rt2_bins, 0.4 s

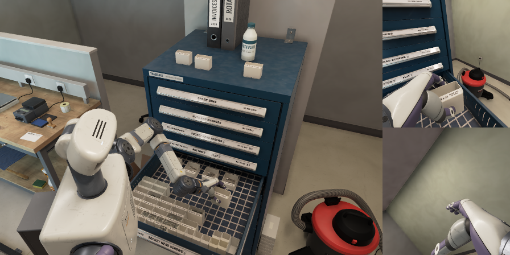R 244 -395 1001, 71 71 -7, 70 -67 25, 96, tips 15 -12 123, 21 106 124, 4 106 125, -13 107 122, -28 104 102. L 475 299 255, 53 -16 -83, -60 -76 -24, 37, tips 15 -19 124, 21 -72 125, 4 -69 125, -13 -67 122, -28 -90 109. Base. Camera 294 -518 1277, 5 80 -60, 100 -7 -2

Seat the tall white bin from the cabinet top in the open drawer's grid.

0 128 128 128 128 128 128 0 128 128 128 128 128 128 128 128 128 128 128 128 128 128 128 126 124 59 128 127 140 195 128 128 128 128 128 128 128 128 128 128 128 128 128 128 128 128 128 128
